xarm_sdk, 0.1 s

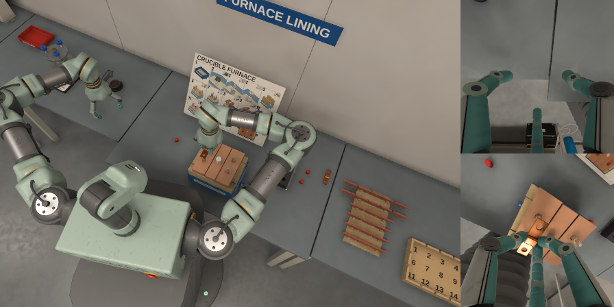R 401 -116 986, 0 0 -100, -24 -97 0, 14, tips 0 -27 147, 7 6 148, -8 5 147. L 525 357 941, 0 0 -100, 29 -96 0, 90, tips 0 54 147, 46 -27 147, -46 -27 147. Base. Camera -88 -235 1953, 45 4 -89, 19 -98 6
right.set_servo_cartesian([400.5, -116.2, 985.5, -179.9, 0.1, -14.1])
right.set_gripper_position(86)
right.move_thumb(0.0, -27.2, 147.0)
right.move_index(6.5, 5.6, 148.0)
right.move_middle(-7.9, 5.4, 147.4)
left.set_servo_cartesian([524.6, 357.1, 941.0, -179.9, 0.0, 16.9])
left.set_gripper_position(540)
left.move_thumb(0.0, 53.6, 146.9)
left.move_index(45.6, -26.8, 146.8)
left.move_middle(-45.8, -26.5, 146.6)
base.move(0.0, 0.0, 0.0)

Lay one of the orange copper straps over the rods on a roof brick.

right.set_servo_cartesian([400.9, -115.7, 984.7, -180.5, 0.1, -14.1])
right.set_gripper_position(2)
right.move_thumb(0.0, -12.8, 141.1)
right.move_index(3.2, -4.4, 144.1)
right.move_middle(-5.5, -3.4, 144.3)
left.set_servo_cartesian([524.4, 357.3, 941.1, -179.9, -0.1, 16.9])
left.set_gripper_position(542)
left.move_thumb(0.0, 54.3, 146.9)
left.move_index(45.7, -26.9, 146.7)
left.move_middle(-45.9, -26.7, 146.5)
base.move(0.0, 0.1, 0.0)
